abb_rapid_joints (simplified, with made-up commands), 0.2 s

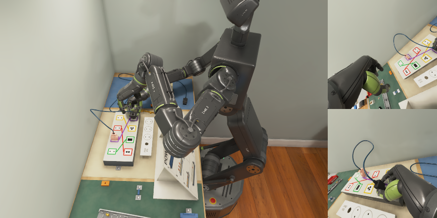R joints 36 8 -59 78 66 -27 39, 459 184 876, -29 84 -47, 95 32 -1, 10, tips 15 30 124, 15 65 125, 6 45 63, -10 43 56, -22 42 51. L joints 122 83 -97 134 75 -103 59, 348 378 1124, -16 18 -97, -94 -34 9, 29, tips 15 -16 124, 15 -77 125, 6 -44 74, -9 -40 66, -21 -39 59. Torso joints 460. Base. Camera -10 941 1768, 26 -67 -70, -93 -37 1
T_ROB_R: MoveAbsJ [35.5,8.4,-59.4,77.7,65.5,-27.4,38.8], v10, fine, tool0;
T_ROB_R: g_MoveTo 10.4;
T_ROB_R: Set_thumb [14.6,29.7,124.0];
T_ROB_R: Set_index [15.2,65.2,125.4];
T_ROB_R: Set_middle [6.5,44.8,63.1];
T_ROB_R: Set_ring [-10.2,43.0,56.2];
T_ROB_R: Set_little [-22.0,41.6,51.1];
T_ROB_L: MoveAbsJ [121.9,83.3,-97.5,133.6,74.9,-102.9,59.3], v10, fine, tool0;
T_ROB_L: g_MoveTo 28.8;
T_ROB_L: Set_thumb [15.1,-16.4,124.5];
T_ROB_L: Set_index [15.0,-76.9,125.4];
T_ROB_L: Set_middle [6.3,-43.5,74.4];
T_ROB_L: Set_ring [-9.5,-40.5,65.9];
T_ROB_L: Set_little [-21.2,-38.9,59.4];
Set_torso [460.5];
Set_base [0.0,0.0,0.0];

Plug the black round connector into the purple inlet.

T_ROB_R: MoveAbsJ [35.4,8.6,-59.4,78.0,65.6,-27.4,38.7], v20, fine, tool0;
T_ROB_R: g_MoveTo 0.0;
T_ROB_R: Set_thumb [15.6,52.7,116.0];
T_ROB_R: Set_index [19.2,40.2,115.4];
T_ROB_R: Set_middle [6.5,44.8,62.1];
T_ROB_R: Set_ring [-10.7,42.6,55.7];
T_ROB_R: Set_little [-21.4,40.8,51.7];
T_ROB_L: Set_thumb [15.1,-16.0,124.5];
T_ROB_L: Set_index [15.0,-77.2,125.5];
T_ROB_L: Set_middle [6.3,-43.5,74.9];
T_ROB_L: Set_ring [-9.5,-40.6,65.8];
T_ROB_L: Set_little [-21.1,-39.2,58.9];
Set_base [0.1,-0.1,0.0];
